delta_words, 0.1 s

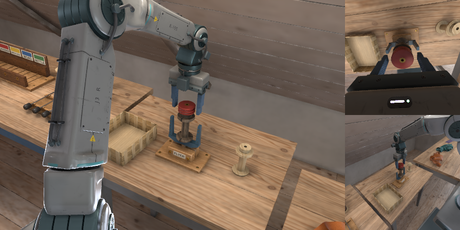R 65 513 828, 0 100 0, 86 -1 -51, 74. Camera 720, 2 55 83, 100 -4 0

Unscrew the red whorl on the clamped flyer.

R right 0 close 40
